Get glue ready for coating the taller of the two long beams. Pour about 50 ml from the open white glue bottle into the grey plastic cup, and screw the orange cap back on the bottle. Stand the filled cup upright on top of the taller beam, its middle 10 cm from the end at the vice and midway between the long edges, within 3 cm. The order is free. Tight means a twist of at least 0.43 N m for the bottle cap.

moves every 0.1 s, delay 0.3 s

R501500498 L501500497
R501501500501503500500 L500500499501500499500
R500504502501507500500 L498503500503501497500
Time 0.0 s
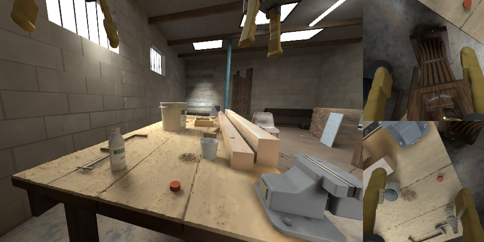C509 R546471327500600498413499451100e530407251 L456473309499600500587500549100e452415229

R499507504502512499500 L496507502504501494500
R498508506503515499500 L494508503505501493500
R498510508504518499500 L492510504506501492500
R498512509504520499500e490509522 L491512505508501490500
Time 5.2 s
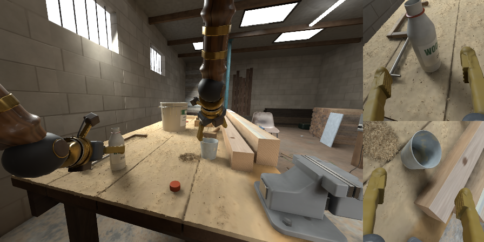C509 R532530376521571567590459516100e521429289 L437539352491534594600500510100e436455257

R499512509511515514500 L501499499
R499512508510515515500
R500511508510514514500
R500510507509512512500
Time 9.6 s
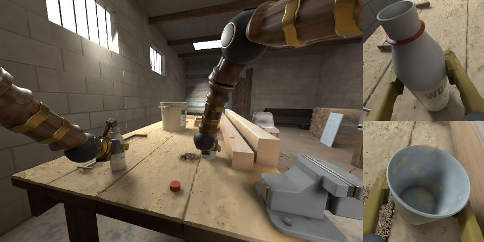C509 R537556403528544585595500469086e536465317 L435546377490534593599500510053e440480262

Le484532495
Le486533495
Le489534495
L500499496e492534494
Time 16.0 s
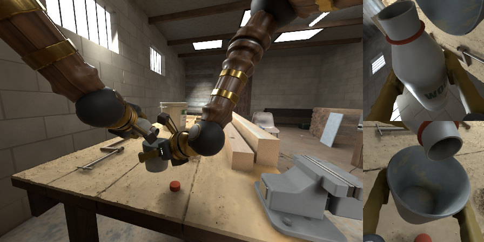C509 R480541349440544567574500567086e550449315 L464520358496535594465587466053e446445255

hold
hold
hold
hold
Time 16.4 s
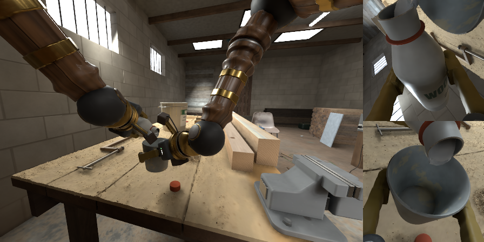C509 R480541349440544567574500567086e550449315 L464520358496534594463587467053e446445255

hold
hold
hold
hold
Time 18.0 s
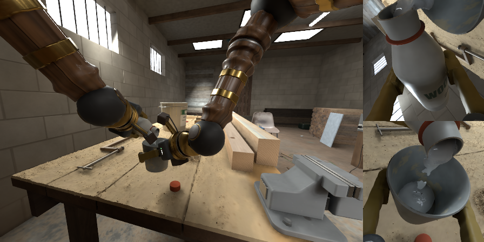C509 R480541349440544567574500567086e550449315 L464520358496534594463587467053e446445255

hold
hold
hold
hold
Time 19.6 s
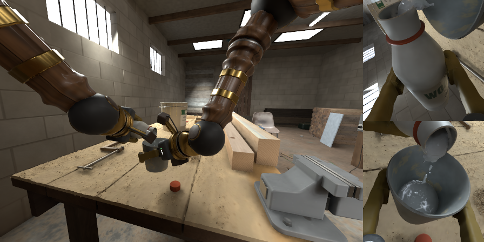C509 R480541349440544567574500567086e550449315 L462523357497534594485593466053e439450255

L492510495501493481500
L492510495501492479500e473532503
L494509495501493480500
L495508496501493482500
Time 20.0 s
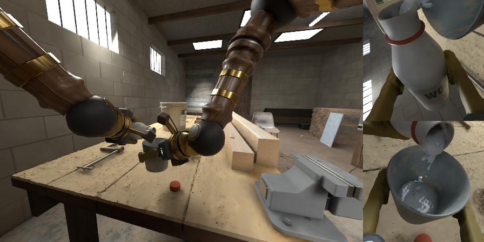C509 R480541349440544567574500567086e550449315 L460525357497535594496594465053e436451255

L497506496501495485500
L499504497501496489500
L500502497501498493500
hold
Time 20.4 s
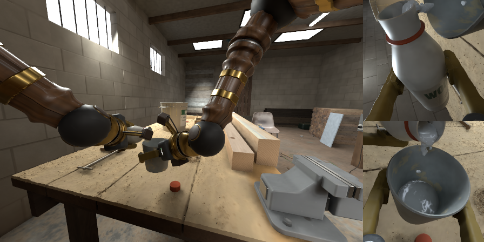C509 R480541349440544567574500567086e550449315 L458529356496535594521592467053e428458255

hold
hold
hold
hold
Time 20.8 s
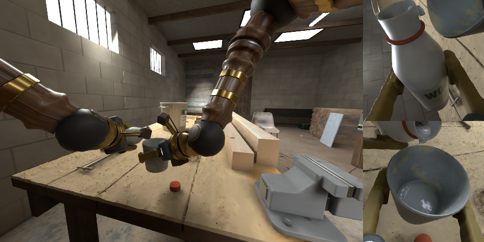C509 R480541349440544567574500567086e550449315 L457530355497534594530590468053e425461255

hold
hold
L501499498500498497500
L501500497500497493500
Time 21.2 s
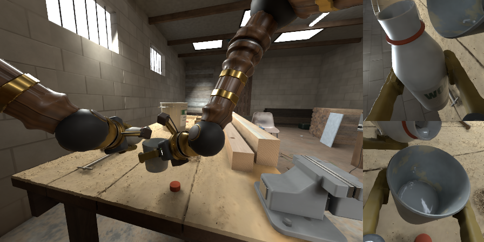C509 R480541349440544567574500567086e550449315 L457530355497534594530590468053e425462255

L501502496501495488500
R502498499 L501504496501494483500
R507494501500501500500 L501505495501493480500
R514490505500503500500 L501505495501493479500
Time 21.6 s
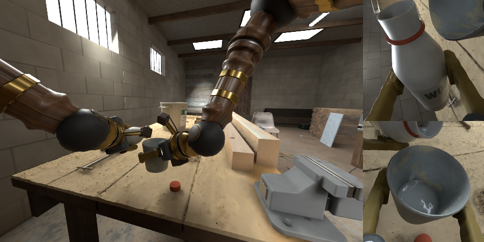C509 R480541349440544567574500567086e550449315 L457530355497535594535588469053e424462255

R524483509500506500500 L501505494501492479500e487529498
R533476514500508500500 L500505493501492479500
R542470518500510500500 L499506492501492479500
R549467522500511500500e532478488 L499506492501493479500
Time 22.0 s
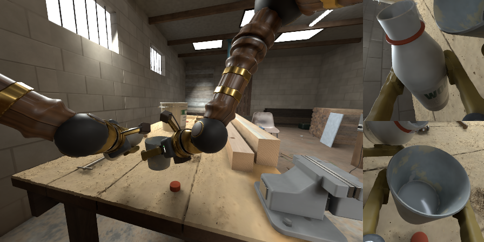C509 R483539350441544568575500566086e551448315 L458532354497535594557578473053e420467254

R554468525500513500500e531479486 L499506491501493479500
R556471526500513500500e530482486 L499506491501493479500
R559475527501514500500e529487487 L498506490501493479500
R561478527501515500500e526491488 L498506490501493479500
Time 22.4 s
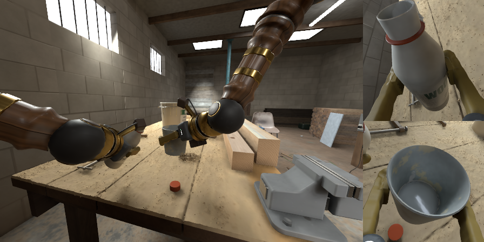C509 R497529357449544574583500556086e563440311 L457534352497535594577560480053e415474252

R563482528501515500500e522494490 L498507490501493478500
R563484528500515499500e519496491 L498506489501494478500
R564487529500515499500e516499494 L498507489501494478500
R564488529500516499500e512501496 L497508490501494479500
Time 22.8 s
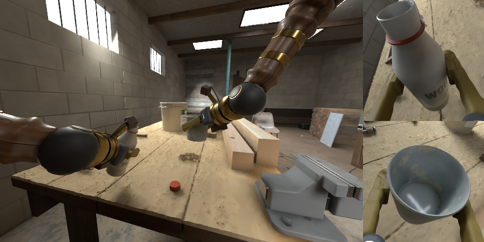C509 R517521366462544581591501542086e577433304 L456537349498535594592538488053e410482249

R564490528501516500500e508502498 L498509491501494481500
R564491528501516500500e504504501 L498510492501495485500
R564493527501515500500e501505504 L499510494500496490500
R563494527500515499500 L500511495500498494500
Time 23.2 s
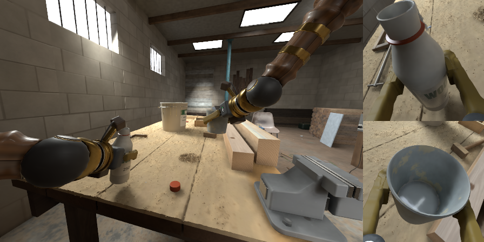C509 R539517376477544587597500525086e588431298 L455540346500534594599513495053e406490245

R562496526500514499500 L501510497
R560497526500514499500 L501511498
R559499524501514500500e494513515
R559502524501514500500
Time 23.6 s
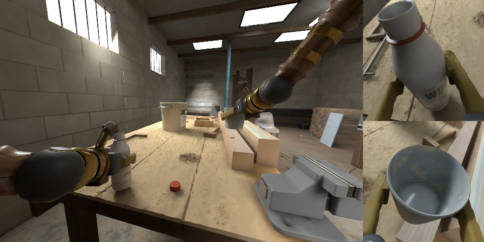C509 R560515386493544589600500508086e593431295 L454544345500534594600500500053e404496243

R556506522500513500500
R554509521500513499500 L501499498
R549511519500512499500
R544512517500510499500e486523525
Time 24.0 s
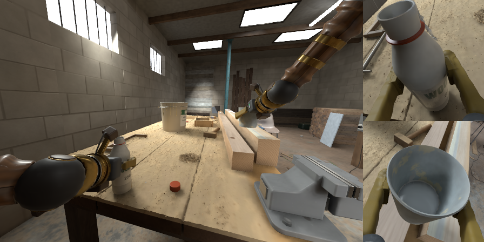C509 R580516396507544590600500492086e596433296 L454546345500534594600500499053e404498243

R534510512500508500500
R526507508501506500500
R515503503
hold
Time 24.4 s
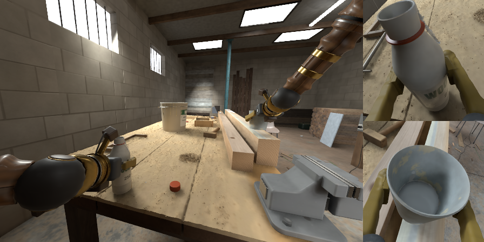C509 R597520403519544588598500479086e598439299 L455546345500534594600500499053e404498243

hold
hold
hold
hold
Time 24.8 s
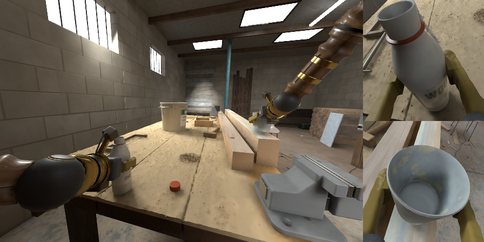C509 R601522405523544587597500475086e598442301 L454546345500534594600500499053e404498243

hold
R501497497
hold
hold
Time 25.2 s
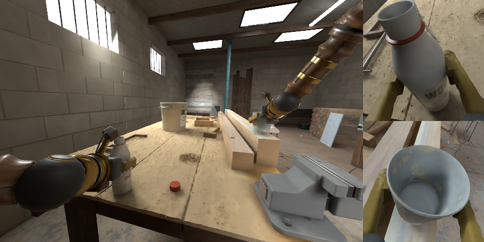C509 R601522405523544587597500475086e598442302 L455546345500534594600500499053e404498243

R502497498
hold
hold
hold
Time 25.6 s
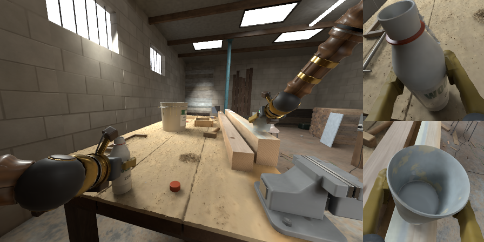C509 R601522405523544587597500475086e598442301 L455546345500534594600500499053e404498243

hold
R502500498
R502502497
R502504497
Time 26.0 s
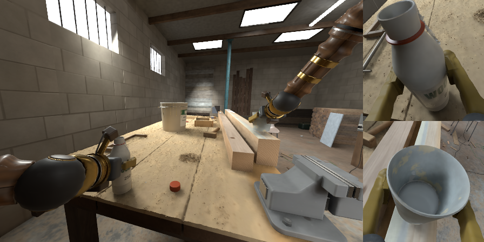C509 R601522405523544587597500475086e598442301 L455546345500534594600500499053e404498243

R502505497e491512512
R502504498e493513512
R503504498e494513511
R503502498e493511511
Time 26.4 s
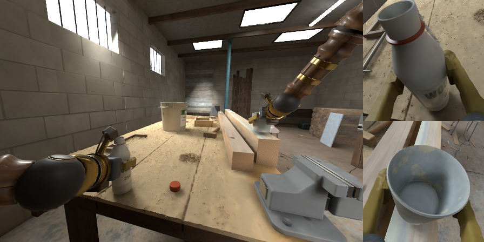C509 R601523405523544587597500475086e598443302 L455546345500534594600500499053e404498243

R502502497e490509511
R502502497e489509512
R502502497e488509512
R502501497e488508512
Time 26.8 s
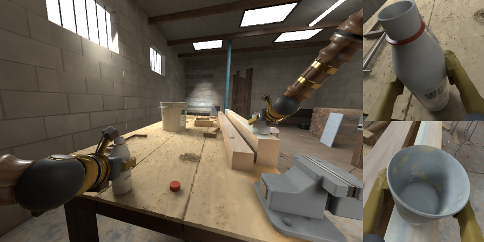C509 R601525405523544587597500475086e600445302 L455546345500534594600500499053e404498243

Re487507512
R502498498
R502498498
hold
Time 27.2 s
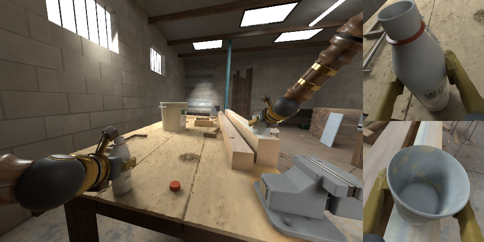C509 R601527405523544587597500475086e601446302 L455546345500534594600500499053e404498243

hold
R502498498500500500514
hold
hold
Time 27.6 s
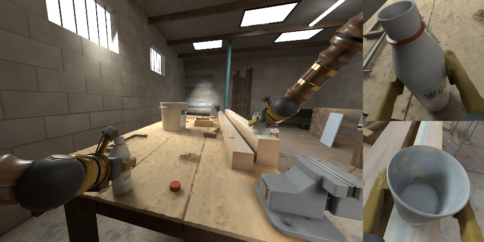C509 R601527405523544587597500475086e601446302 L455546345500534594600500499053e404498243

hold
R501494493
R499487485
R495478474499500499500
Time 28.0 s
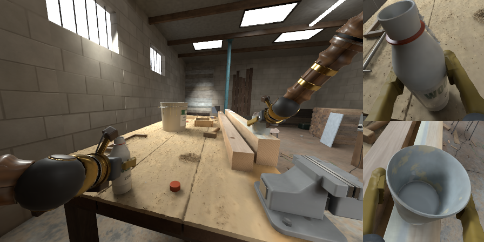C509 R601527405523544587597500475100e601446302 L455546345500534594600500499053e404498243

R493469465496499499500
R485469460492496498500
R473475459488493498500
R459485460485490497500
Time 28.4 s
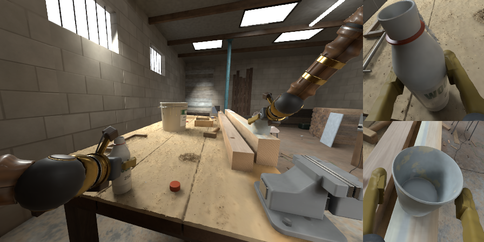C509 R600523400522544587597500475100e601443300 L455546345500534594600500499053e404498243

R448493464483488496500
R441499466482486496500e429472504
R438503468482485496500
R437505468482483496500
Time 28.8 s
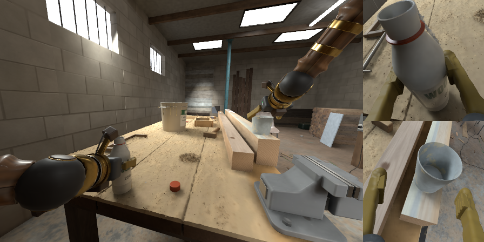C509 R589515387516556582599495484100e596428291 L455546345500534594600500499053e404498243

R439506469483483495500
R441506470484482495500
R443509470484482494500
R445511471485481494500
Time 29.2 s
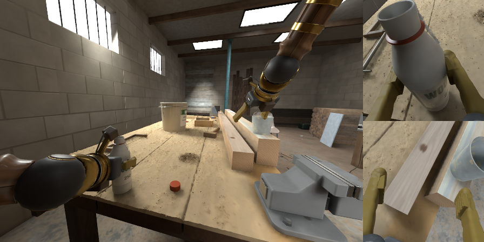C509 R567516376505571570599488505100e577417288 L455546345500534594600500500053e404498243

R447513472485481494500
R449515473486481494500
R451516474486482494500
R453519474486482493500e447520510
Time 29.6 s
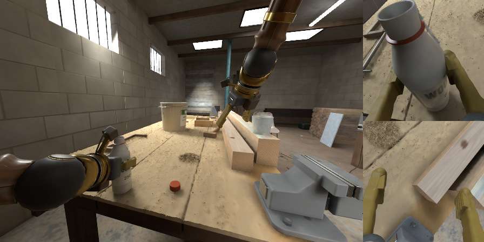C509 R547519366497583556595484529100e558413285 L455546345500534594600500499053e404498243

R454521475486482493500e450524511
R455523475486482493500e453527513
R456524476486482493500e456530513
R457524476485482493500
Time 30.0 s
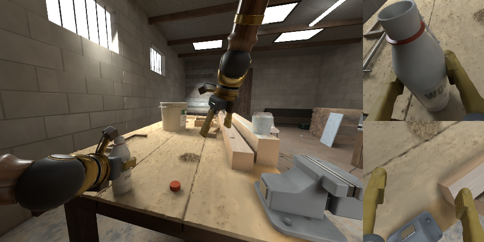C509 R529525358493592540584484551100e541415284 L455546345500534594600500499053e404498243

R458525476485482493500
R459525477485482494500
R460525477486483495500
R465521480487485496500
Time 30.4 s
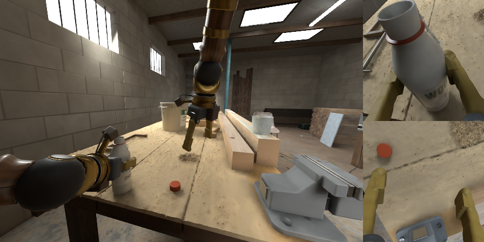C509 R513534350495598522570488571100e528421285 L455546345500534594600500500053e404498243

R473516484490489497500
R482509489493481498500
R492504494497463499500
R498501497499445500500
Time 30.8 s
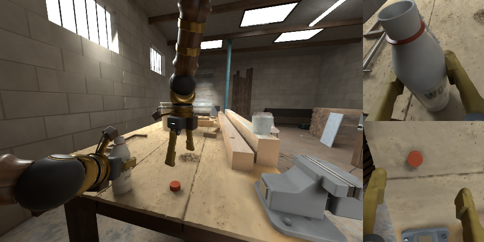C509 R500542343499600504554497584100e518430287 L455546345500534594600500499053e404498243

R501500499500435501500
R501499499500432500500
R501499499500432500500e522512527
R501499499500432500500
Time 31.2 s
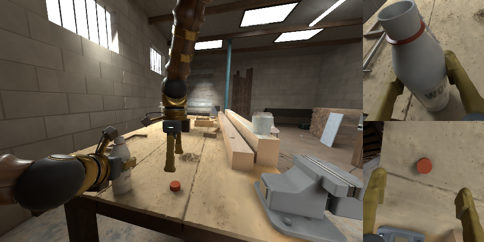C509 R496544341500600500510500600100e518432290 L455546345500534594600500499053e404498243

R501499499499432500500
R501499499500432500500
R501499498500432500500
R501499498500432500500
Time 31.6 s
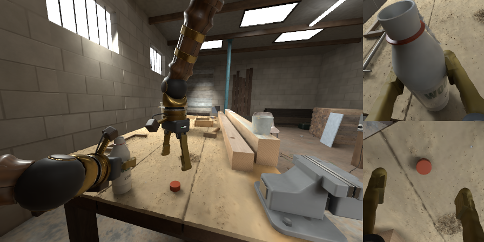C509 R496545341500600500433500575100e527432296 L455546345501534594600500499053e404498243

R501499498500433500500
R501499499500433500500
R501499499500432500500e520524524
R501499499500432500500
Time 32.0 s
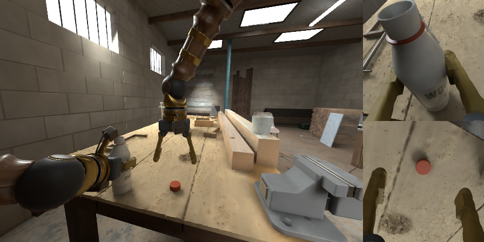C509 R496545341500600500400500502100e535433301 L455546345500534594600500499053e404498243

R501499499500432500500
R501499498500432500500
R501499498500432500500
R501499498500432500500e513529519
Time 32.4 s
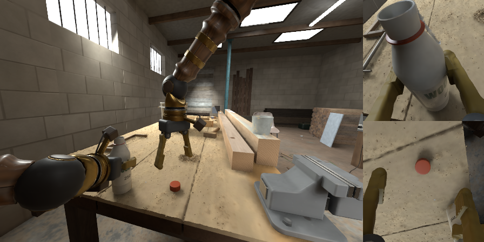C509 R496544341500600500431500428100e543436306 L455546345500534594600500499053e404498243

R501499499500432500500
R501499499500445500500
R501499499500467500500
R501499498500486500500
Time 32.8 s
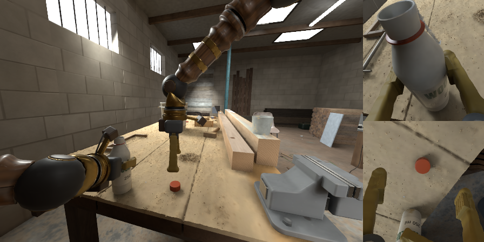C509 R496544341500600500506500400100e551440311 L455546345501534594600500499053e404498243

hold
hold
hold
R500508498500501500460
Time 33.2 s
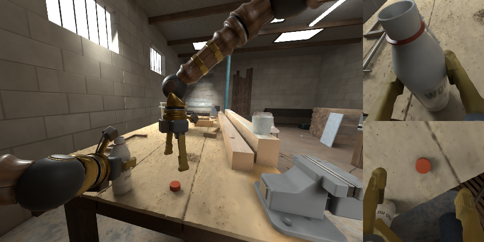C509 R496544342500600500544500410100e554444313 L455546345501534594600500499053e404498243

R500518498500501500460
R501531498500500500460
R501538498501500500473
R501539498
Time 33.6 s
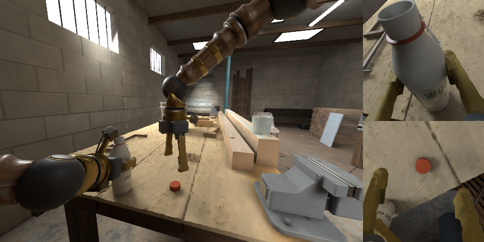C509 R496546341500600499544499410090e554444313 L455546345500534594600500499053e404498243

R500535498e483536511
R501528498
R501522498
R501513498
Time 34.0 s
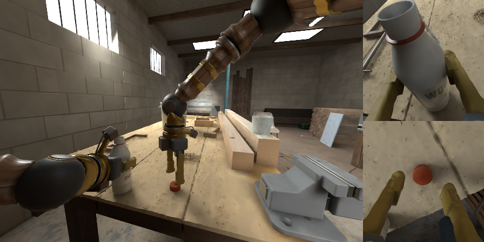C509 R496559341500600500544500410054e550450315 L455546345500534594600500499053e404498243

hold
hold
hold
hold
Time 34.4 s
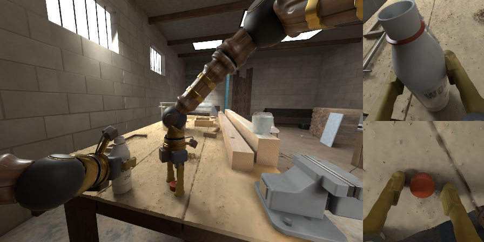C509 R496566341500600500544500410054e547456317 L455546345500534594600500499053e404498243

hold
R500499499
hold
hold
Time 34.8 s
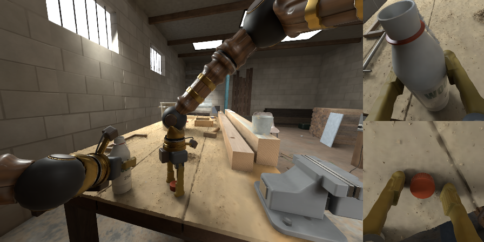C509 R496566341500600500544500410054e547456317 L455546345500534594600500499053e404498243

hold
R501499499500500500468 L501499499500500500490
hold
hold
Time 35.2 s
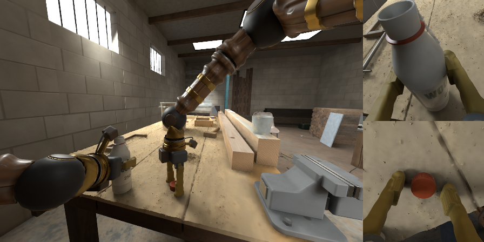C509 R496566341500600500544500410054e547456317 L455546345500534594600500499053e404498243

hold
L501499498
hold
R501498498
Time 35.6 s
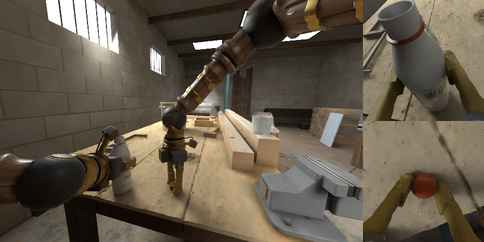C509 R496566342500600500544500410032e547456317 L455546345500534594600500499052e404498243

R500490498500498500500
R499479498500496500500
R498465498501490500500
R498456498501484500500
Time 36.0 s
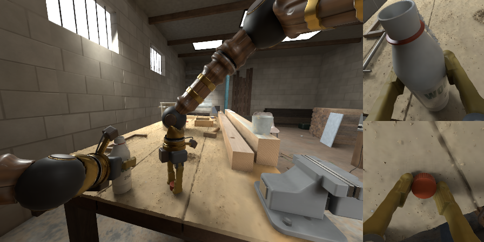C509 R496566341500600500544500410032e547456317 L455546345500534594600500499052e404498243

R497449498500480500500
R497447499500478500500
R496446499500477499500
R496447499500477499500e505495498
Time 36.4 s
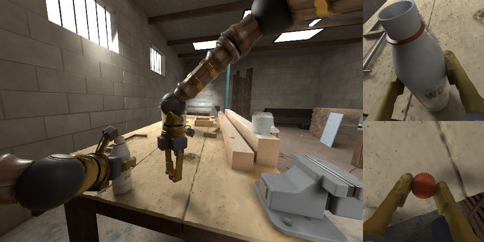C509 R495554341500600500556500417032e550451316 L455546345501534594600500499052e404498243

R495447498500477499500
R493448498500478500500
R485453498500478500500
R476460499500479500500
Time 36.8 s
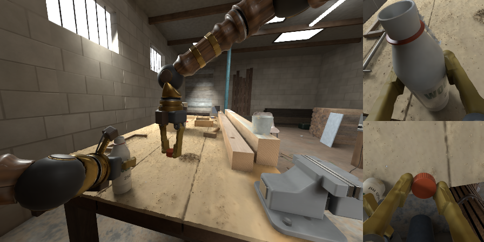C509 R493536341500600500576500435032e556443313 L455546345501534594600500499052e404498243

R469474498499481500500
R467487498500483500500
R467497498500485500500
R468501498500486500500
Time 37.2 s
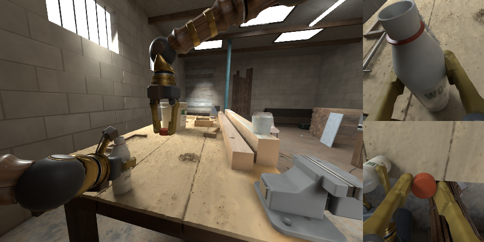C509 R487520342500600500591500457032e556439311 L455546345500534594600500499052e404498243

R469502498500487500500
R470503497500487501500
R470503497501486501500
R470503497501486501500
